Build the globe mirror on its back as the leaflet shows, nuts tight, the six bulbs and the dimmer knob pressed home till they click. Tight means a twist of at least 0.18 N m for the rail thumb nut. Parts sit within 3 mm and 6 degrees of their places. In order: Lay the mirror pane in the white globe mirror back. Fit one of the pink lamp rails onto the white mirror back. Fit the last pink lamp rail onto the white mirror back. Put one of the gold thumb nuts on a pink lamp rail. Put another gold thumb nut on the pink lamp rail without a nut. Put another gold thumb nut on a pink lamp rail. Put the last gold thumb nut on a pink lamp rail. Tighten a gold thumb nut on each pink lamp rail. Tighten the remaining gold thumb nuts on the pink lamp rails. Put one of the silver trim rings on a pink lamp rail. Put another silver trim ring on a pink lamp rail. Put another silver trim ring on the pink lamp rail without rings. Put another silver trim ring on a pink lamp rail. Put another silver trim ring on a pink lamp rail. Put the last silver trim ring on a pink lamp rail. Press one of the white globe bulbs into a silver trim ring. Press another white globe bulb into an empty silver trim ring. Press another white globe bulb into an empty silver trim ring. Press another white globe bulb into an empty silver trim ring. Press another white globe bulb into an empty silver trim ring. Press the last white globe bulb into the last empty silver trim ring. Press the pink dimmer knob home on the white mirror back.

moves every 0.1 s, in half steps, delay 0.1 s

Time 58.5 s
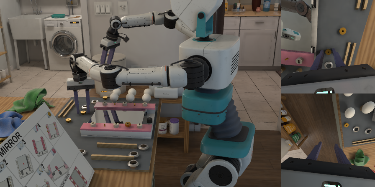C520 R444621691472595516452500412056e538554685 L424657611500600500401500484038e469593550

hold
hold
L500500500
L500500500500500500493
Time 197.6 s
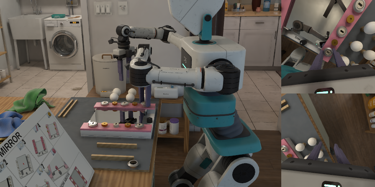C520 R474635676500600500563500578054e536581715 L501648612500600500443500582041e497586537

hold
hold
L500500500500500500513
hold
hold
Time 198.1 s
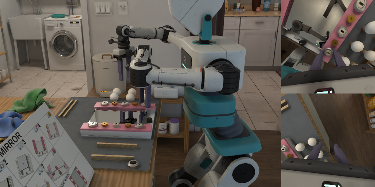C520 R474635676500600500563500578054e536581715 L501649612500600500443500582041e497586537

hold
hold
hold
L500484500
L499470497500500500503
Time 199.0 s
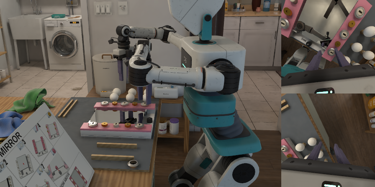C520 R474635676500600500563500578054e536581715 L500641604500600501442499581057e497583532

L489498387498480499500
L489502387498474499500
L487502386498472499500
L487500386498472499500
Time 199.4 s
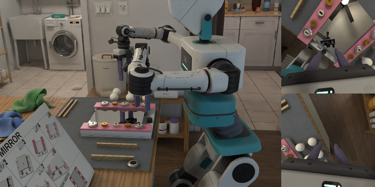C520 R474635676500600500563500578054e536581715 L497641580499600501429499571057e498584508

L489500387498472499500
L489502387498472499500e549500394
L489502387498472499500
L489500387498472499500
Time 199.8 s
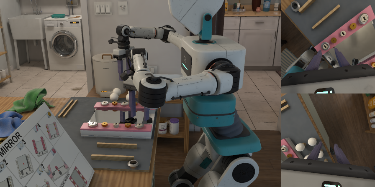C520 R474635676500600500563500578054e536581715 L495641555500600501416499554057e507585484

L489500387498472499500
L487500386498472499500
L489500387498472499500
L488500389500474500500
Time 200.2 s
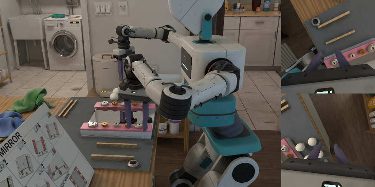C520 R474635676500600500563500578054e536580715 L492641530500600501406500534057e522586465

L486500388500478500500
L488504389498482499500
L489514399497490501500
L490524418497496501500
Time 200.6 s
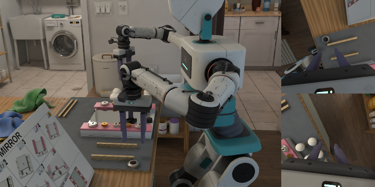C520 R474635676500600500563500578054e536580715 L490642506500600501402500519057e540588453

L494530450
L498532480
L499522497
L499512502
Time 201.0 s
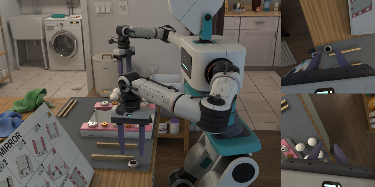C520 R474635676500600500563500578054e536580715 L489648496500600500402500518057e547589450

hold
L500502500
hold
hold
L504512500
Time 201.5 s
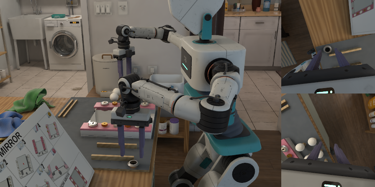C520 R474635676500600500563500578054e536580715 L489649496500600500402500518057e547590450

L504526500e506500497
L503538499e506500497
L501542498
L500532500
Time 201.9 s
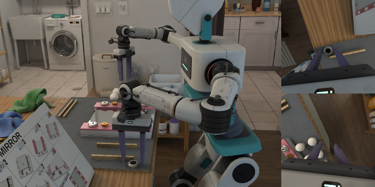C520 R474635676500600500563500578054e536581715 L489655496500600500402500518057e548590450

L500518500500500500479
hold
L500502500
hold
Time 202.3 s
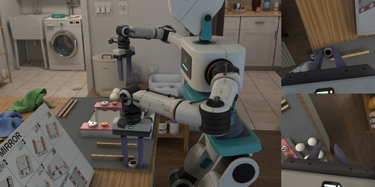C520 R474635676500600500563500578054e536581715 L489659496500600500402500518041e548591450

L500498500
L500486500
L498470503500500500492
L492456521500504500500
L487450543500512500500
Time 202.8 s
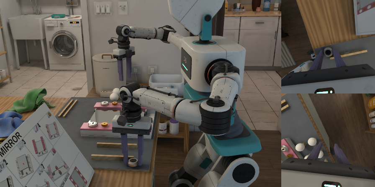C520 R474635676500600500563500578054e536581715 L489656496500600500402500518041e548591450

L478458570500536500500
L470470589500558500500
L466478598500570500500
L467480601502576501500
